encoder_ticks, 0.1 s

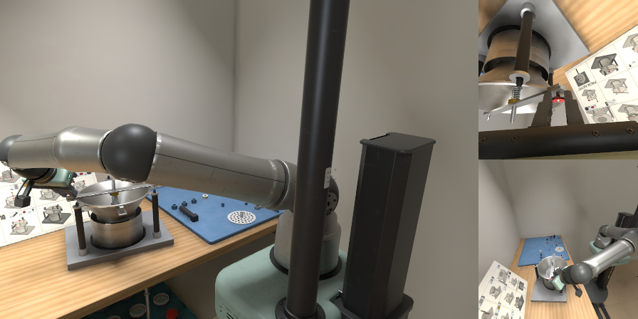R joints -76 69 -68 68 19 62 -104, 601 359 198, 48 -49 -73, 71 71 0, 18. Torso joints 590. Base. Camera -352 550 567, 72 -63 -29, -65 -76 2
1178,2833,1278,2823,2264,2751,860,18,590,0,0,2048

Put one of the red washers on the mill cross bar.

1178,2834,1278,2823,2264,2751,860,32,590,0,0,2048
